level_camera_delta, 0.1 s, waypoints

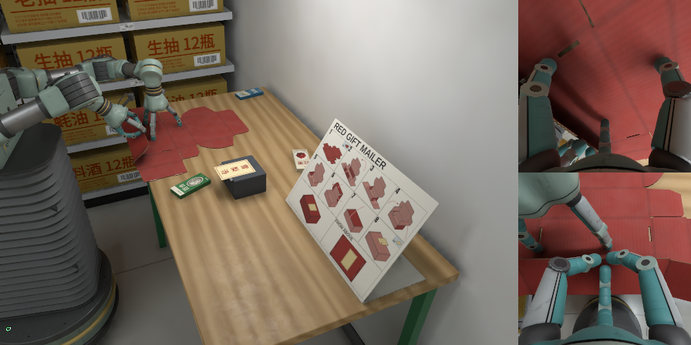R -447 778 1364, 61 74 27, 1 34 -94, 9, tips 0 -14 143, 14 3 143, -8 5 139. L -399 813 1456, -1 100 0, 91 1 41, 142, tips 0 83 146, 69 -42 147, -71 -40 147. Base. Camera 828, 0 58 82, 100 0 0

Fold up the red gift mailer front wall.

R501503501500501500506t500498501i499504501m494502505 L500502501500500499490t500499501i494497501m507500502 B500500500
